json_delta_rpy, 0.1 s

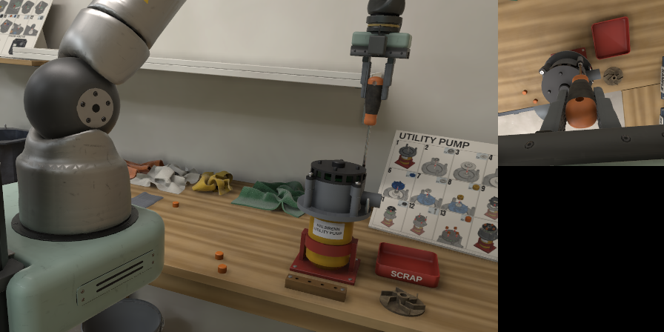R 582 -253 391, 1 -1 -100, 6 -100 1, 31. Base. Camera -325 -480 448, 84 48 -25, 51 -86 7

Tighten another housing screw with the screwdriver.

{"arm": {"position": {"x": -0.5, "y": -0.4, "z": 0.0}, "rotation": {"roll": 0.2, "pitch": 0.0, "yaw": -13.0}, "grip": 0.20}}
